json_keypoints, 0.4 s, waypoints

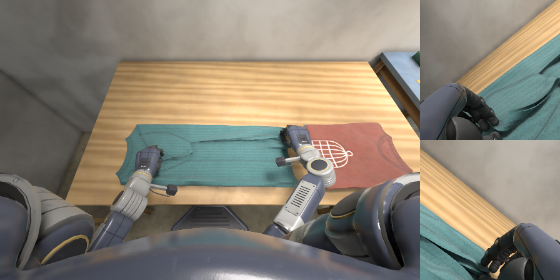R 431 -308 828, 44 0 -90, 90 0 44, 11, tips 15 35 124, 22 60 127, 4 60 126, -14 63 123, -30 65 111. L 337 195 828, 39 0 -92, -92 0 -39, 7, tips 15 -39 123, 21 -61 126, 4 -62 125, -14 -64 123, -30 -65 110. Base. Head 0 62. Camera 95 0 1434, 47 0 -88, 0 -100 0
{"right": {"points": [379.1, -308.0, 935.6, 417.7, -308.1, 820.9, 445.2, -308.1, 834.2], "thumb": [15.4, 34.5, 123.6], "index": [21.5, 60.5, 126.6], "middle": [4.3, 59.6, 125.8], "ring": [-13.8, 63.2, 122.8], "little": [-29.9, 65.4, 110.8]}, "left": {"points": [290.3, 194.4, 938.4, 324.5, 194.5, 822.5, 349.8, 194.5, 833.3], "thumb": [14.9, -39.1, 123.2], "index": [20.9, -61.0, 126.1], "middle": [3.8, -62.0, 125.2], "ring": [-13.5, -64.2, 123.4], "little": [-29.5, -64.8, 110.4]}, "base": [0.0, 0.0, 0.000], "head": [-0.001, 1.080]}

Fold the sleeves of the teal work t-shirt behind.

{"right": {"points": [376.5, -307.4, 940.6, 400.1, -307.5, 818.8, 457.2, -307.6, 846.3], "thumb": [15.4, 17.5, 124.6], "index": [20.6, 75.4, 125.2], "middle": [4.0, 75.5, 124.8], "ring": [-12.8, 75.2, 121.5], "little": [-27.9, 77.7, 109.2]}, "left": {"points": [287.6, 194.6, 944.4, 305.9, 194.7, 821.8, 363.0, 194.8, 846.0], "thumb": [15.5, -17.7, 124.5], "index": [20.9, -76.0, 125.9], "middle": [3.8, -74.9, 125.7], "ring": [-12.2, -76.1, 122.0], "little": [-27.4, -77.3, 109.2]}, "base": [-0.1, 0.0, 0.000]}
